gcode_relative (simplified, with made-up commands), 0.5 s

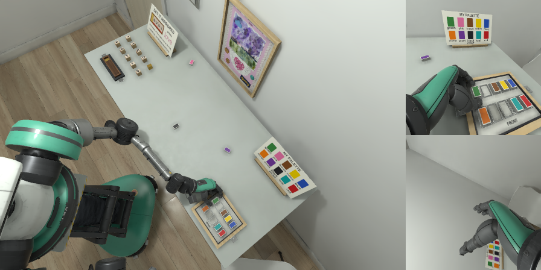R 516 -99 558, 67 72 17, 74 -65 -13, 96, tips 15 -12 123, 21 106 124, 4 106 125, -13 107 122, -28 104 102. L 613 119 18, 46 -48 -75, -72 -69 0, 26, tips 15 -17 125, 15 -72 126, 7 -44 67, -10 -42 59, -22 -41 54. Base. Camera 538 46 1004, -2 35 -94, 99 12 3

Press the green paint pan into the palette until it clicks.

T2 G91 G1 X-0.2 Y-0.2 Z12.7 A0.0 B0.0 C0.0 S26.6
T2 M100 (thumb) -0.1 -4.9 0.3
T2 M100 (middle) -0.3 1.7 5.1
T2 M100 (ring) 0.1 0.7 3.3
T2 M100 (little) 0.5 2.0 4.4
